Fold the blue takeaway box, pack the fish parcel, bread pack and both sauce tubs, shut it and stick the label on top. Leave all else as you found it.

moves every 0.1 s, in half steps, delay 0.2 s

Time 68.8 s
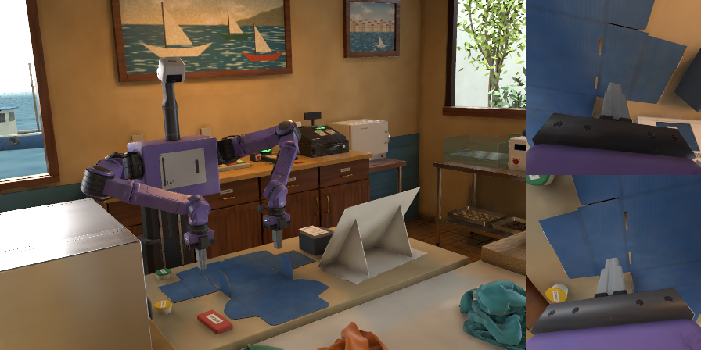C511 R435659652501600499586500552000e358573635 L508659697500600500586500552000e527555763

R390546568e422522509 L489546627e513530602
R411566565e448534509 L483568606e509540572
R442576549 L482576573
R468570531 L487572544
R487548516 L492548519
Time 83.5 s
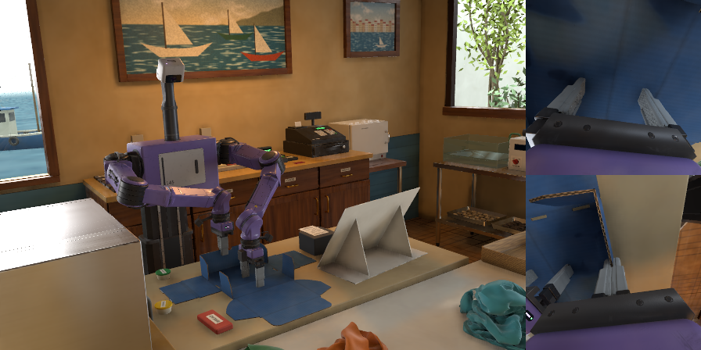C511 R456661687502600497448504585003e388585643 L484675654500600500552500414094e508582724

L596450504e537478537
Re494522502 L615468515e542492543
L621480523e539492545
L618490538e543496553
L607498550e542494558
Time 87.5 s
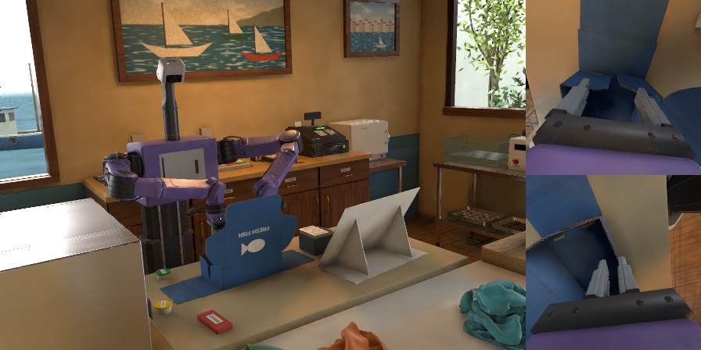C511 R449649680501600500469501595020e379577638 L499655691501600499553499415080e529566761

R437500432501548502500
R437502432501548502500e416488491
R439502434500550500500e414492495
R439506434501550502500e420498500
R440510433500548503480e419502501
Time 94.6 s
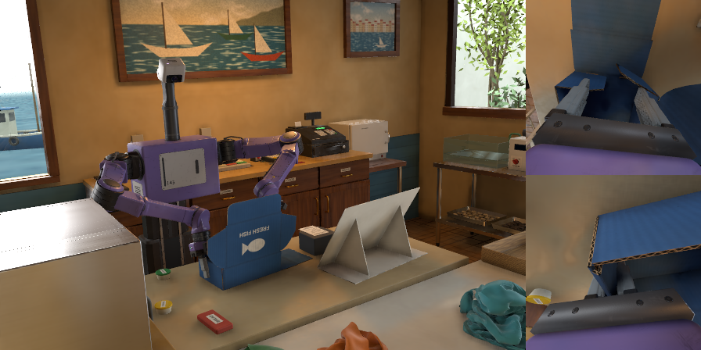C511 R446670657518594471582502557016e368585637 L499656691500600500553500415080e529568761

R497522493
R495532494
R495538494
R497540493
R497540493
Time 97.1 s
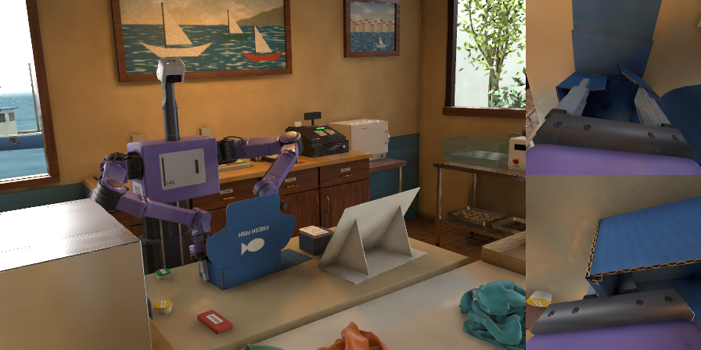C511 R445673657516594471583504556019e370585637 L499656691500600500553500415080e529568762

hold
R499504493496496498500
R499496496496494498500
R499494496
R499496496497496500493e492504499 L502508499
Re494502499
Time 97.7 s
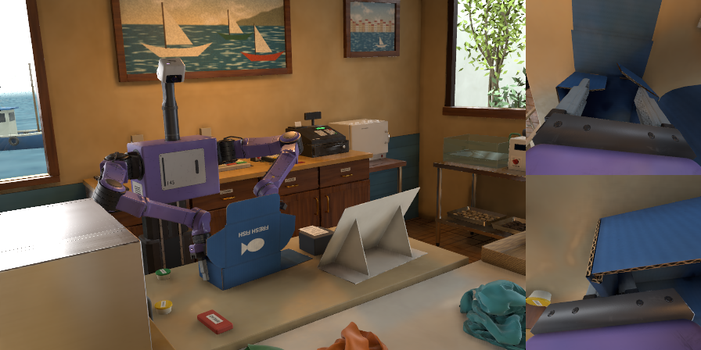C511 R445672657516594471581504558019e370585637 L499656691500600500553500415080e530568762

hold
R499500496499500498500
hold
hold
hold
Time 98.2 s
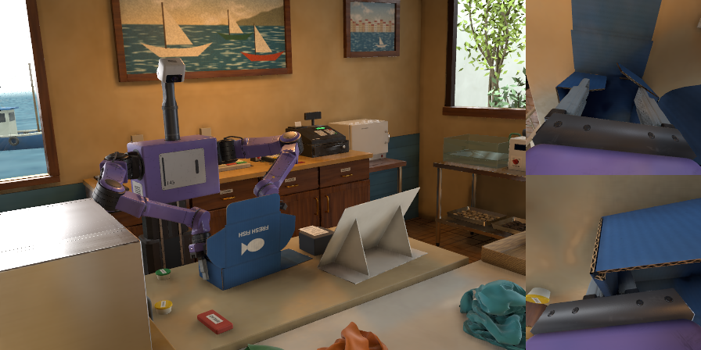C511 R445672657517594470581504559015e369585637 L500656691500600500553500415080e529568762

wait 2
R497502497
R497504497
R497512497
R497520497
R497530497
R497538497
R497540497
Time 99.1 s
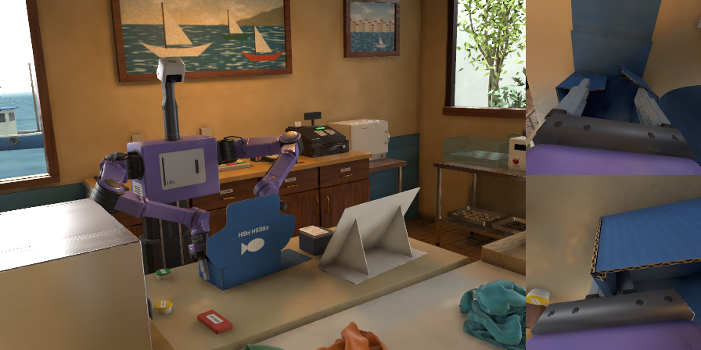C511 R445672657518594471581503559015e369585637 L499656691500600500553500415080e530568762

hold
R496538495
R498536494497500503503
R498536494
hold
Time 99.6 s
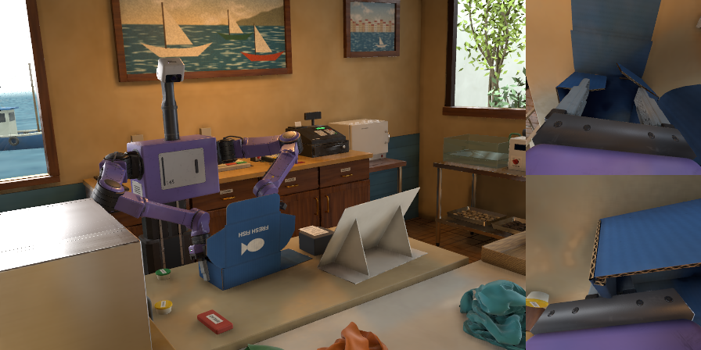C511 R445673657517594472581502558014e369586637 L499656691500600499553499415079e530568761

R499522493492500499500
R499510493e498512501
R499508493e498510501
hold
hold
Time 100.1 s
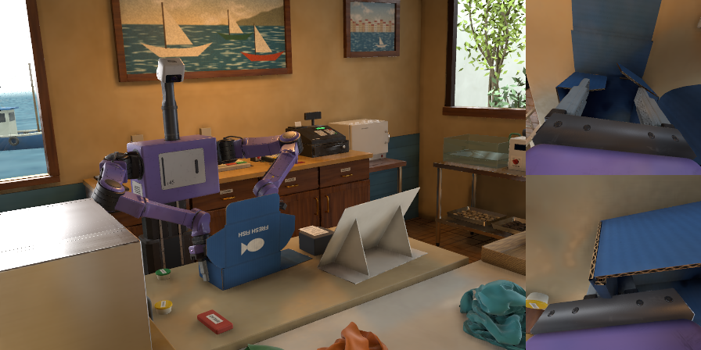C511 R445673657516595473581503559018e369586637 L499656691500600500553500415080e529568762

R499512493
hold
hold
hold
R499504493
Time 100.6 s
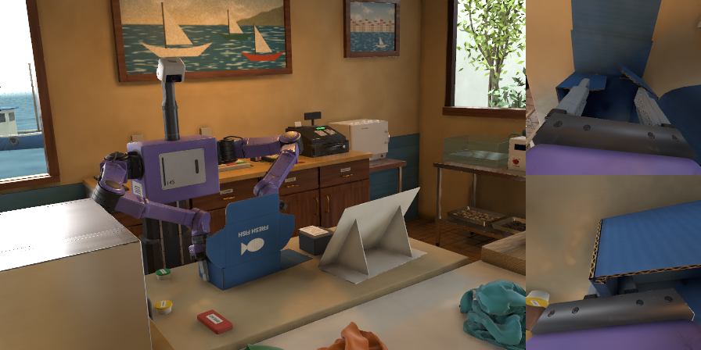C511 R445673657516594471581504559018e369586637 L499656691500600500553500415080e529568762

R499496493
R499494493496498498500
R501492492
hold
hold
R500498497500500500500
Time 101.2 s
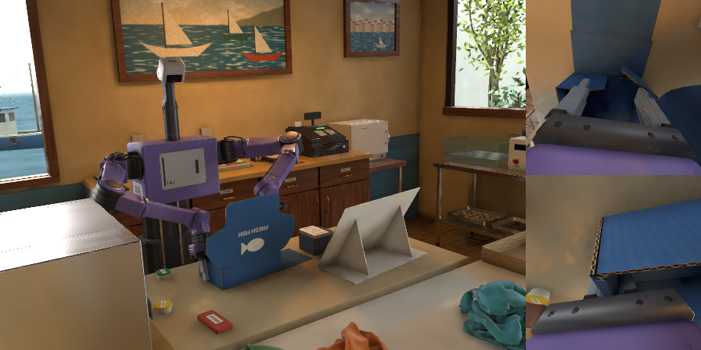C511 R445672656517594470580504559018e369585637 L500656691500600500553500415080e530568762

R500500497500500500494
hold
R499500498
hold
hold
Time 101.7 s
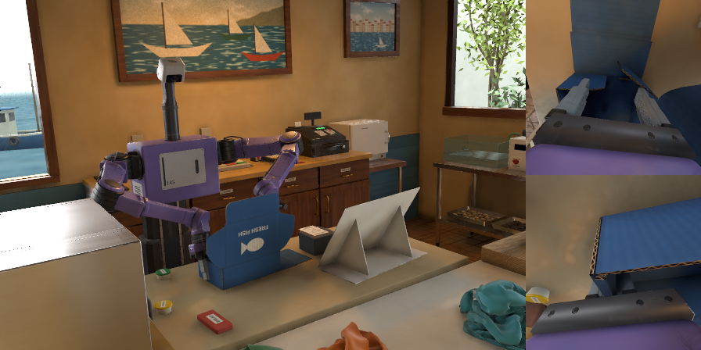C511 R445672656518594470580504559014e368585637 L500656691500600500553500415080e530568762

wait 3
R499502496498500501504 L500490500
R499506493 L501476502
R501512494498498501500 L508466504
R499520498 L519466511500498500460
R500526500 L543482524500490500460
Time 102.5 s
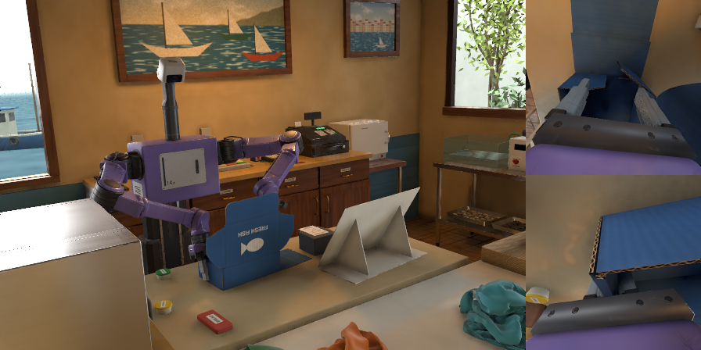C511 R445672656517594470580504560018e368585637 L500653691500600500553500415080e530566763

R500530500 L563502537500482500460
R499532498 L567528536500484500460
L557544526e506528533
R497530497 L530554509
R499528496 L505552493
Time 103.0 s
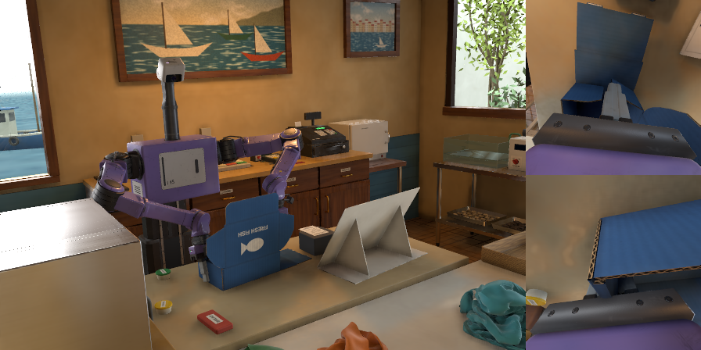C511 R445673656517595472580504560018e369585637 L511655698500600499560499420000e531567772

R499518496e498516501 L474538475
R499508496 L453522458
R499500496 L440510451
R499494496 L438502452
R499494496 L451500465
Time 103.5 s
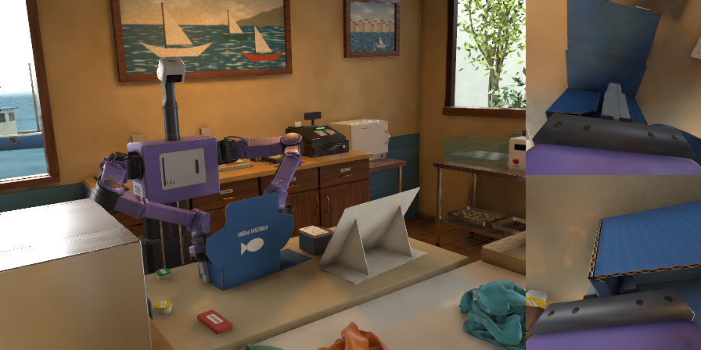C511 R445673656516595472580504560018e368586637 L506662693500600500560500420000e530570764

R500496497496500498494 L468498477
L488498492
L506496508500498500500
L530492535500488500500e512498547
L547486555500480500500e515496570
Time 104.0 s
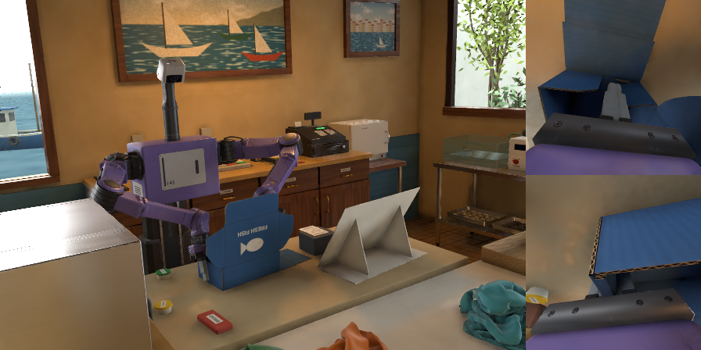C511 R445672656517594471580504560015e368585637 L499661688500600500560500420000e529569758

L542488551500480500500e513498564
Le507502538
L508498509
hold
hold
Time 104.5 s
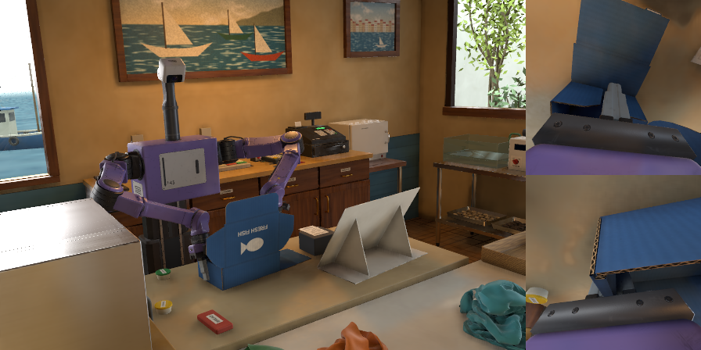C511 R445672656518594471580503560014e368585637 L506659696500600500568499426000e531569768

hold
hold
hold
R498500501
hold
hold
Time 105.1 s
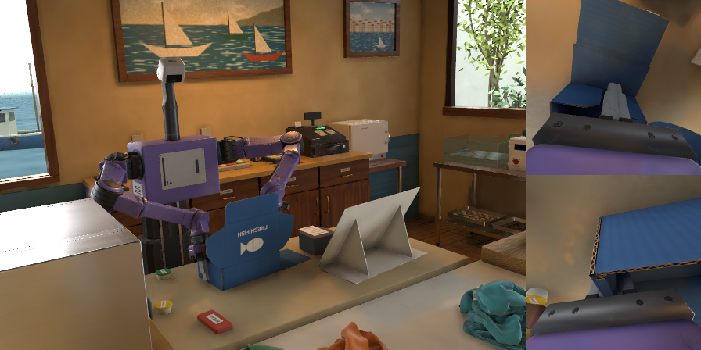C511 R445672656518594471580503560014e368585637 L506659696501600500568500426000e531569768

hold
R491500495 L511498514500476500500
R483500488 L523498528500452500500
R476502483 L530498540500434500500
R476500483 L531498545500428500500
R476500480 L531498542500428500500
R478502482 L533502540500428500500e502506550
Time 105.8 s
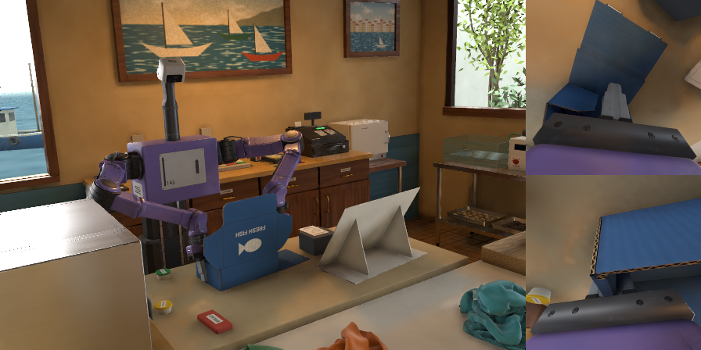C511 R442672654518594471580503560014e364584636 L510659700501600500585499447000e531567774

R483508485 L536506538501428502500
R489512493e493510501 L539510538501428502500
R495514497 L540514537500428500500
R497518497 L540518537500428500500
L542522533500428500500
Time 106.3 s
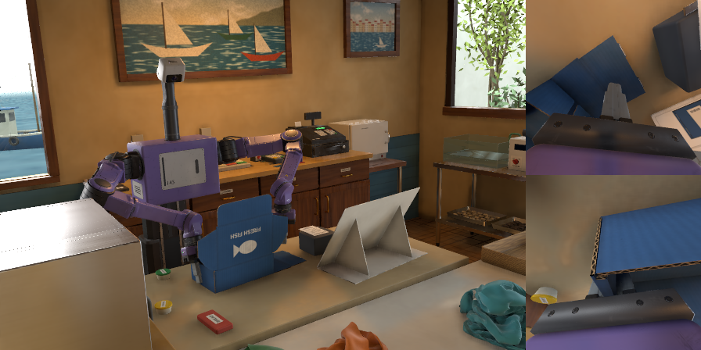C511 R439672652518594471580503560014e360584636 L517660709500600500600500497000e531569784

L542528530500428500500
L539542525502434499500
L532554520502440499500
L520562512502458499500
L509562505500474500500
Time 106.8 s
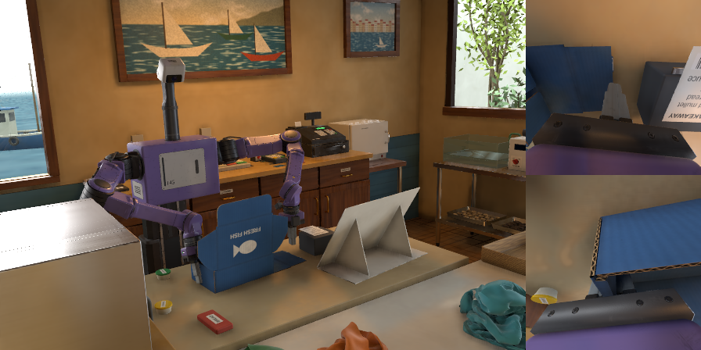C511 R439673652518594471580503560014e360585636 L525666716500600500588500547000e531570789

L503544500
hold
hold
hold
hold
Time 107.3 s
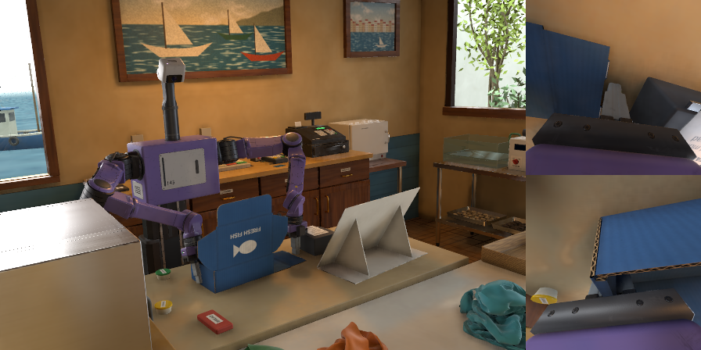C511 R439673652518594471580503560014e360585636 L527675717500600500580500560000e531572786

hold
L502500496
L501500494
hold
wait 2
L493502488e501506489
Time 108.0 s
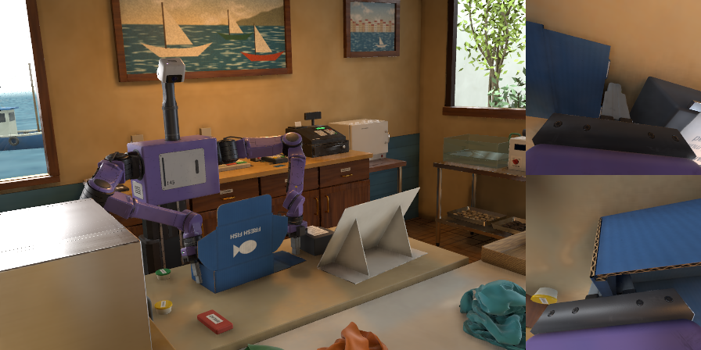C511 R439673652518594471580503560014e360585636 L527675717500600500580500560000e531572785

L486504480500502500500
L485504481
L493500488
L494492492
L492482491
R496516498 L491464489495500507500
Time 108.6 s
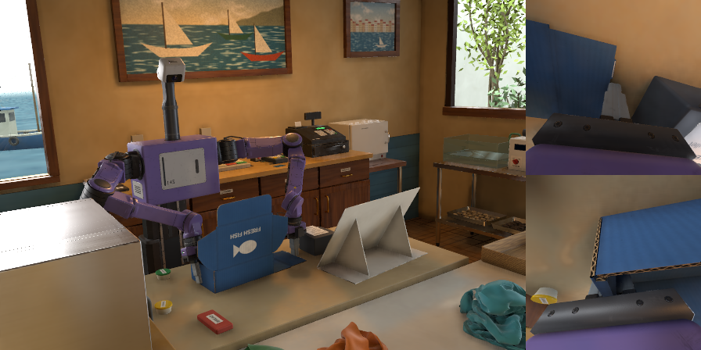C511 R439673652518594471580503560014e360584636 L526675715501600501580499560000e532572783

L487448487492500512500
L478438482485500523500
L469436474480500529500
R499516498 L457444466475500536500
L446456459472500538500
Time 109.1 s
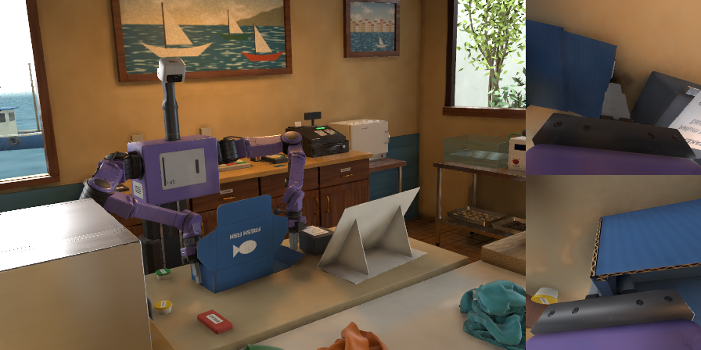C511 R439673651518594471580503560014e360584636 L524667714494600496580507559000e531571790

L437478453470500540500
L435504452472500538500
L451540462480500529500
L473552476487500518500e505524481
L475522479e504514486
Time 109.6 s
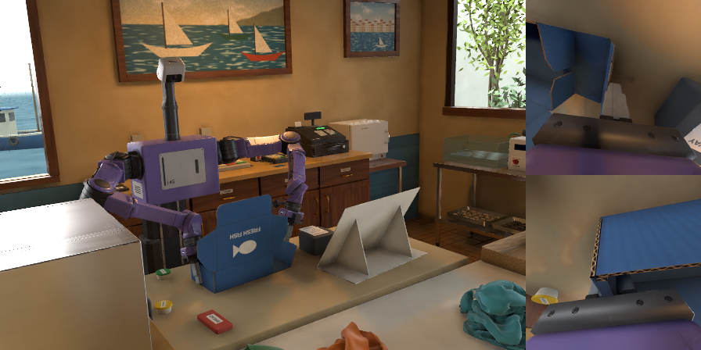C511 R439673651518594471580503560014e360584636 L513660706468592477574539555000e530573792

L467476475497498503500
L463446471493496495500
L463446471491494489540
L459462469492494491500
L451476462495496494540
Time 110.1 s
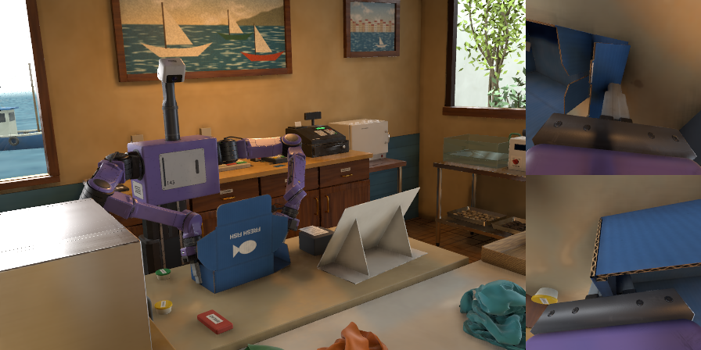C511 R439673651518594471580503560014e360585636 L506659700467590471572544553012e531573791

L438490452493496495535
L429502444488494492538
L422512442486490486500e505490429
L423520444486490480494e502496416
L443530458490490472500e498500414
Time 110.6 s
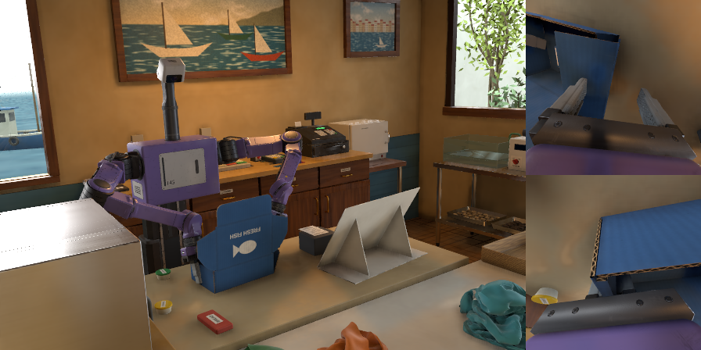C511 R439673651518594471580503560014e360585636 L493656691474589463573543554090e531569782

L467538475496492467492
L490540490504494461500
L500540497512496457488
L508538501516496456500
L511536504520498458488
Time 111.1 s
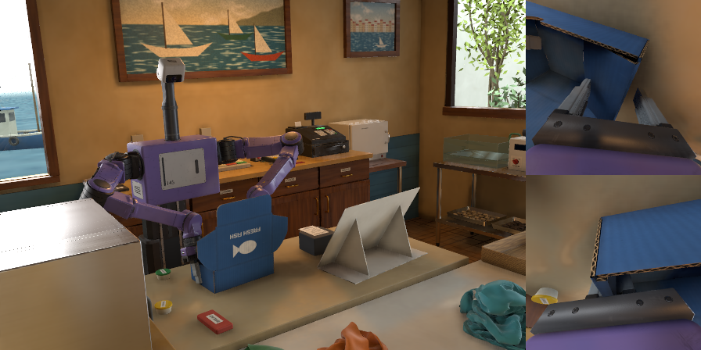C511 R439673651518594471580503560014e360584636 L486662686495592461577529557064e530569764

L512532506518500465500
L512528506515500475492
L516522507510500484500
L518518509508500491484
L519514511505500493500
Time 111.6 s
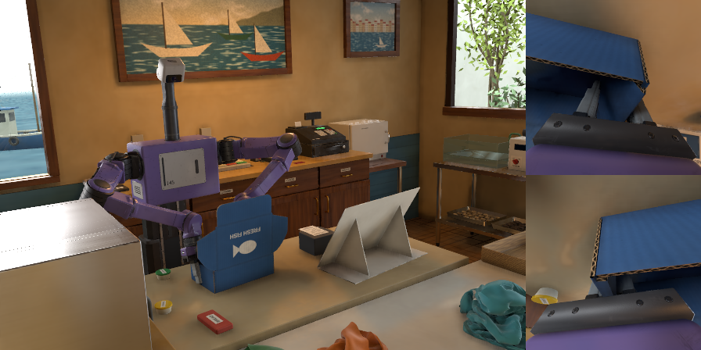C511 R439673651518594471580503560014e360584636 L487669687519594472580502559044e526569750

L518510509505500493500
L515508506e500504500
L511508504e501506502
Le501504502
L506506501502500499484
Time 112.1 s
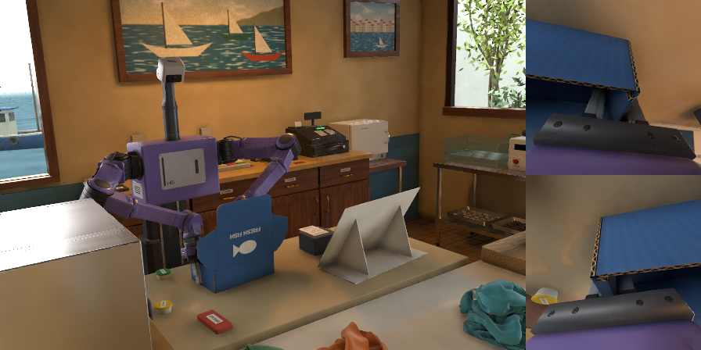C511 R439673652518594471580503560014e361585636 L490671689523594474581496559028e526569750

hold
hold
hold
hold
hold
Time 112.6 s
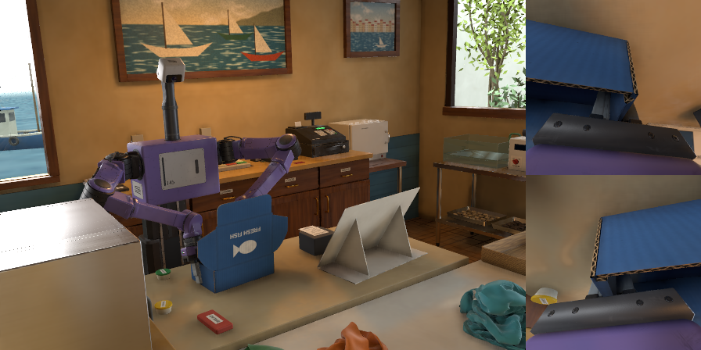C511 R439673652518594471580503560014e361584636 L490671689523594474581497559015e526569750

hold
L506504501
L504506499
L504514499
L504522499
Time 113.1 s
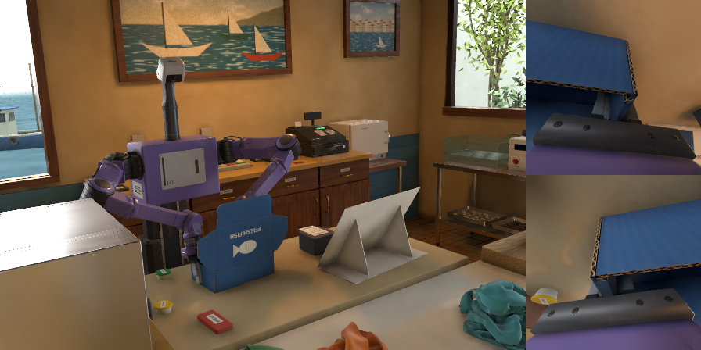C511 R439673652518594471580503560014e361584636 L490671689523594474581497559015e526569750

L504530499
L504536499
L504536499
L504536499
hold
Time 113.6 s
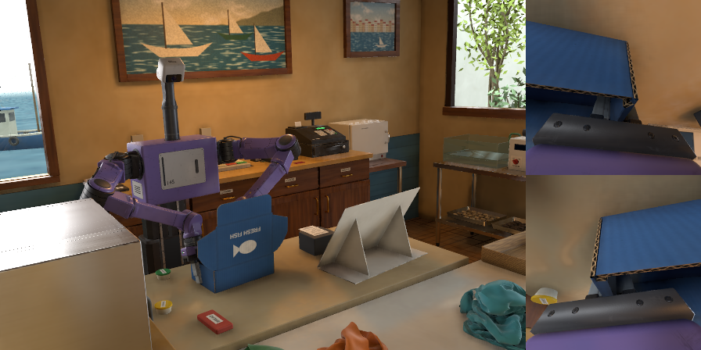C511 R439673652518594471580503560014e361584636 L490672689523594474580497559015e526570749

L505532496500502497503
L505530496
hold
L506518495
L506508495
